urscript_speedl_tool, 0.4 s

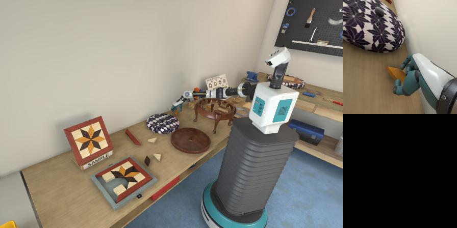R 108 858 1602, 0 100 0, -98 0 -18, 21, tips 17 21 107, 17 70 108, 7 44 68, -10 40 61, -21 40 55. Base. Camera 884, 3 48 88, 100 -7 0

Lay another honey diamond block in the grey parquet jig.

speedl(in_tool([0.097, 0.041, -0.119, 0.00, 0.00, 0.04]), a=5)
rq_move(239)
set_thumb([0.000, 0.000, 0.000])
set_index([0.000, 0.000, 0.000])
set_middle([0.000, 0.000, -0.007])
set_ring([0.000, 0.000, -0.002])
set_little([-0.001, 0.003, -0.006])
set_base([0.000, 0.000, 0.000])
